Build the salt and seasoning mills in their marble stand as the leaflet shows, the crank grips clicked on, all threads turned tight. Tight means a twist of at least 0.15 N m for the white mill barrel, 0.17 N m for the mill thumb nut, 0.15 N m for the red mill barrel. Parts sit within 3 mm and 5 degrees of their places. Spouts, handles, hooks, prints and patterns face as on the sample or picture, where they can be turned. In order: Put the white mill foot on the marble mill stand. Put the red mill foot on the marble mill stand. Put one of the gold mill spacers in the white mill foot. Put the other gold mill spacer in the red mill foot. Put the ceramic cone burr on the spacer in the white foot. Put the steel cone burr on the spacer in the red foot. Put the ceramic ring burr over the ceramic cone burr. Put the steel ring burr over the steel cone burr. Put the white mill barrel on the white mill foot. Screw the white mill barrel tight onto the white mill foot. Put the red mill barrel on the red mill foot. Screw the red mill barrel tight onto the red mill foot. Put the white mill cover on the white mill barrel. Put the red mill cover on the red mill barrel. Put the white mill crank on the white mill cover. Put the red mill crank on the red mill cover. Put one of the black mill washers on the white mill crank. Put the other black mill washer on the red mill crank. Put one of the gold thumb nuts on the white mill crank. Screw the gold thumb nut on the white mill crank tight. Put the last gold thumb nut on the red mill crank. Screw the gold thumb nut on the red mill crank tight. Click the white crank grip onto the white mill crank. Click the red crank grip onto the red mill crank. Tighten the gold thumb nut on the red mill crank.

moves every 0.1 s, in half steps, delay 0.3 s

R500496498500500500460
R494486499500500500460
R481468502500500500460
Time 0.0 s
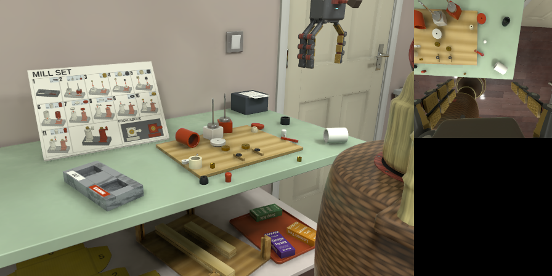C520 R577537501500600500581500559132e587412412

R455466510500498500500
R424482520
R402504525500498500460
R395518528500496500460
R400524527500496502460
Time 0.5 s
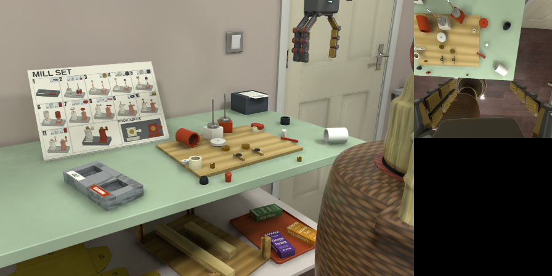C520 R569533503500600500580500560122e585412413

R405524524502498502460
R405524524502498502469
R405524524
R404526526502496502500
R404526526
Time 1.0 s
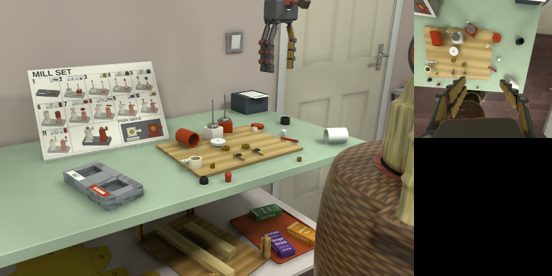C520 R543539510501600500579499562076e575417425

R402526525
R402526527500498502500
R404526528500496502500
R408528527502496502500
R421528521
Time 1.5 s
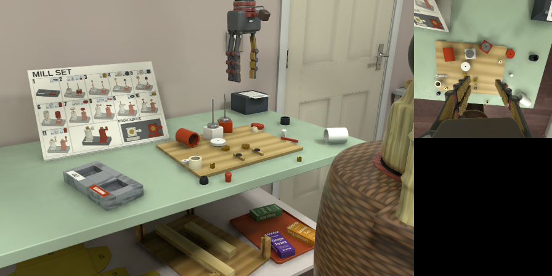C520 R515547518501600499577500564064e562426436

R444530514502498502500
R469524509
R489516504
R500506502
hold
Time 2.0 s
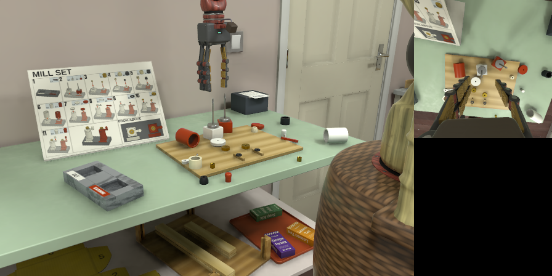C520 R500554522501600499576500565064e551435444

hold
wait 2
R502498498
R505496497
R505494497
hold
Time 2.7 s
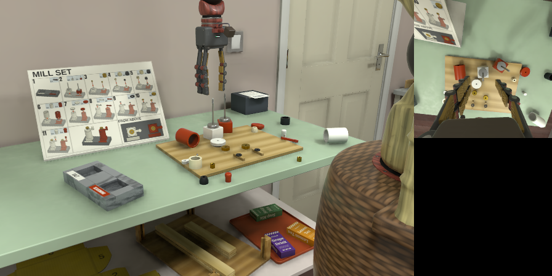C520 R499555522500600500576500565064e551435445

hold
hold
R502524500
R502552500
R502580498
R500586500
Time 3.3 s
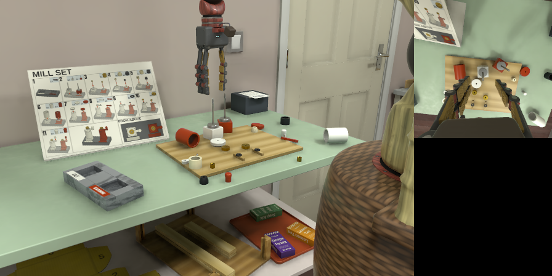C520 R499555522500600500576500565064e551435445

R500586498
R502578498
R502564498
R504554499
R502536498
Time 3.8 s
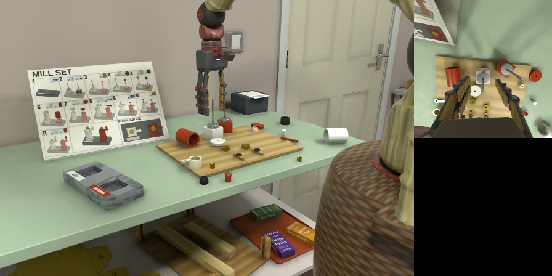C520 R499578523500600500576500565064e546445452

R502522500
hold
hold
R502496498
hold
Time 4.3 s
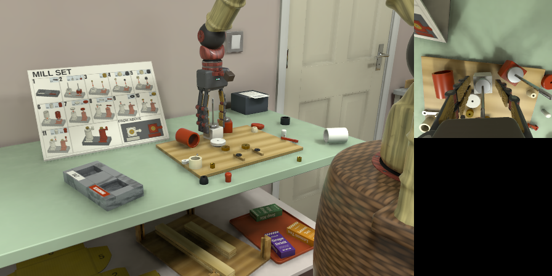C520 R499587523500600500576500565064e544450455

R502498498500500500478
hold
hold
hold
hold
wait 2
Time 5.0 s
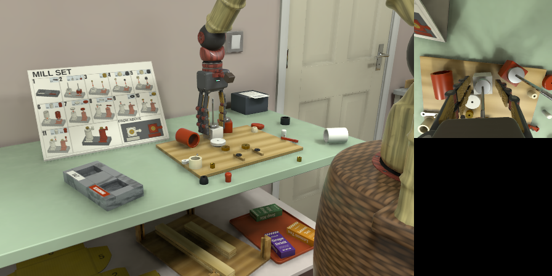C520 R499587523500600500576500565058e544450455

hold
hold
R502496498500500500494
hold
hold
